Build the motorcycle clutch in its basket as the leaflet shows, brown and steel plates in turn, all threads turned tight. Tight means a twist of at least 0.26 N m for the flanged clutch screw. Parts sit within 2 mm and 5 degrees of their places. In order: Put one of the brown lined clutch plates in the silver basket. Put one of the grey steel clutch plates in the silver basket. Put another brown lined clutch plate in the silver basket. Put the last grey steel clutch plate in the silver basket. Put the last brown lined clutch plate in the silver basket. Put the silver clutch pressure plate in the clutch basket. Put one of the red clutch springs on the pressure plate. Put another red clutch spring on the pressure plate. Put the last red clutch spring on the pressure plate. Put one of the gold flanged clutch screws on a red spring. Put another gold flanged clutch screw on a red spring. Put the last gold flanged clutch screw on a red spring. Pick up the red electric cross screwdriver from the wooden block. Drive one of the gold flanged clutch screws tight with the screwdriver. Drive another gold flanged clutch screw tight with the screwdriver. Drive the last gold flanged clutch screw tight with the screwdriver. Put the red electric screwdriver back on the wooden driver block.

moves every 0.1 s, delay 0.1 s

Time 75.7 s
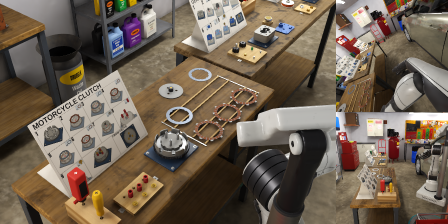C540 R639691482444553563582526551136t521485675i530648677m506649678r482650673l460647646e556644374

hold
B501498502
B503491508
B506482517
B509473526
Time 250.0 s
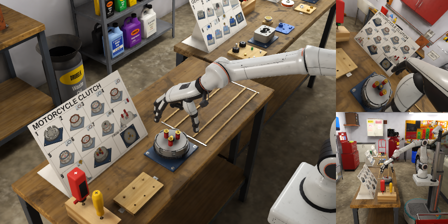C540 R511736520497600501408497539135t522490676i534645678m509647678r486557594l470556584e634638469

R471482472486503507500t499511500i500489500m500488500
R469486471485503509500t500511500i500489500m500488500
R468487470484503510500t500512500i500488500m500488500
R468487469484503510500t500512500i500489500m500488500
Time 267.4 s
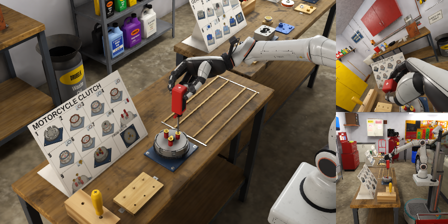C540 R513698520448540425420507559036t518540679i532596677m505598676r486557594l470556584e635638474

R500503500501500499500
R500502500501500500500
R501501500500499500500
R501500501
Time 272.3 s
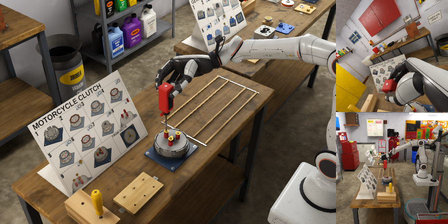C540 R501698521446541426421507561036t518539679i532595677m505597675r486557594l470556584e631639478

hold
R501505500
hold
hold
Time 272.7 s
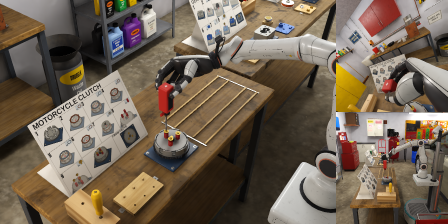C540 R501698521446541426421507561036t518539679i532595677m505597675r486557594l470556584e631639478

R501505499
R501506499
hold
hold
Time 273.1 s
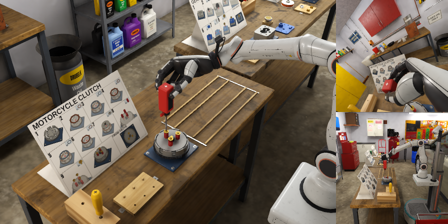C540 R501698521446541426421507561036t518539679i532595677m505597675r486557594l470556584e631639478

hold
hold
R501506499
hold
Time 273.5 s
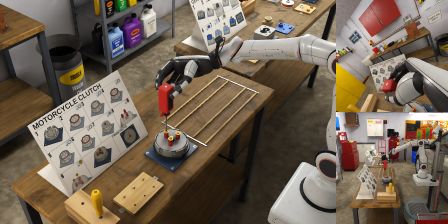C540 R501698521446541426421507561036t518539679i532595677m505597675r486557594l470556584e631639478

hold
R501506500
hold
hold
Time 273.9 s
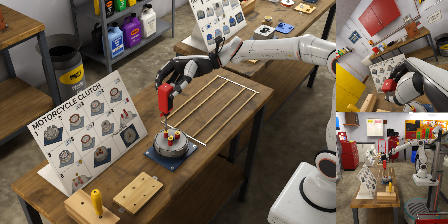C540 R501698521446541426421507561036t518539679i532595677m505597675r486557594l470556584e630639478

R501506499
hold
hold
hold
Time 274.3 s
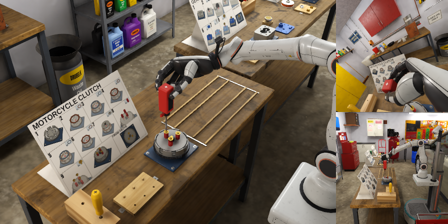C540 R501699521446541426421507561036t518539679i532595677m505597675r486557594l470556584e630639478

hold
hold
hold
hold
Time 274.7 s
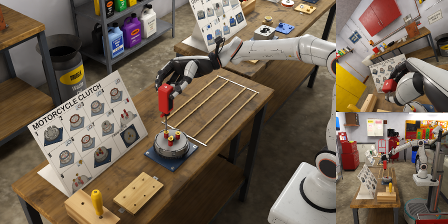C540 R501699521447541426421507561036t517540679i533596677m505598676r486557594l470556584e630639478

hold
hold
hold
R501505500500501499500
R501504500500500499500
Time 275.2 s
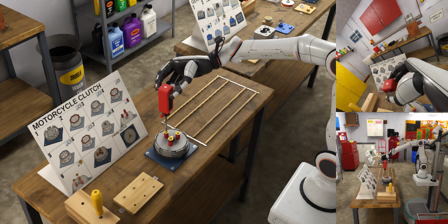C540 R501699521448541425420508560036t517540679i533596678m505599676r486557594l470556584e630640479

R501503500500500499500
R501503500500500499500
R501502500500499499500
R500501500
